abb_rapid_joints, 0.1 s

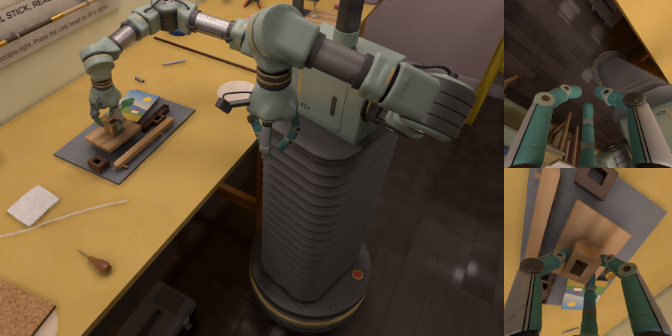R joints 117 65 -125 84 -115 97 -116, 495 -528 103, 3 -13 -99, 22 -97 14, 37, tips 0 -38 149, 16 14 150, -16 14 150. L joints 133 28 -95 88 -101 133 -75, 434 129 390, 0 0 -100, 0 -100 0, 24, tips 0 20 147, 17 -10 147, -17 -10 147. Torso joints 386. Base. Camera 862 524 921, -48 -51 -71, -72 69 0
T_ROB_R: MoveAbsJ [117.3,64.6,-125.2,84.1,-115.4,97.5,-116.0], vmax, fine, tool0;
T_ROB_R: g_MoveTo 37.4;
T_ROB_R: Set_thumb [0.0,-37.6,149.4];
T_ROB_R: Set_index [16.2,13.7,150.4];
T_ROB_R: Set_middle [-16.2,13.7,150.1];
T_ROB_L: MoveAbsJ [132.7,27.5,-95.3,88.2,-101.2,133.0,-74.9], vmax, fine, tool0;
T_ROB_L: g_MoveTo 23.9;
T_ROB_L: Set_thumb [0.0,20.2,146.6];
T_ROB_L: Set_index [17.3,-9.8,146.8];
T_ROB_L: Set_middle [-17.3,-9.8,146.8];
Set_torso [386.4];
Set_base [0.0,0.0,0.0];

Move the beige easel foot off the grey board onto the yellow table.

T_ROB_R: MoveAbsJ [119.0,64.2,-125.4,83.6,-115.5,99.5,-117.3], vmax, fine, tool0;
T_ROB_R: g_MoveTo 22.0;
T_ROB_R: Set_thumb [0.0,-15.2,143.4];
T_ROB_R: Set_index [8.7,0.4,145.6];
T_ROB_R: Set_middle [-7.9,1.1,145.4];
T_ROB_L: g_MoveTo 24.0;
T_ROB_L: Set_index [17.7,-9.6,146.3];
T_ROB_L: Set_middle [-17.7,-9.6,146.3];
Set_base [-0.1,0.1,0.0];
